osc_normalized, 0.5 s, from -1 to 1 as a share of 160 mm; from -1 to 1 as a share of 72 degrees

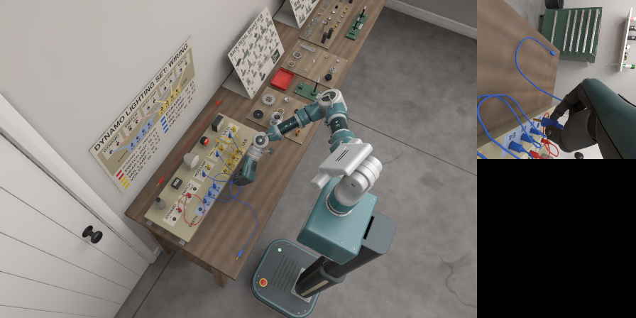R 440 -93 102, 56 49 -67, -69 72 -5, 1, tips 16 34 124, 16 56 125, 7 45 63, -10 43 56, -22 42 51. Base. Camera 161 444 1482, 21 -41 -89, -87 -49 2

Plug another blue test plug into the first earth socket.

[0.377, 0.703, 0.015, 0.137, -0.076, -0.426, 1.00, 0.000, 0.000, 0.000, 0.000, 0.000, 0.000, 0.000, 0.000, 0.000, 0.000, 0.000, 0.000, 0.000, 0.000, 0.000, 0.000, 0.000, 0.000]
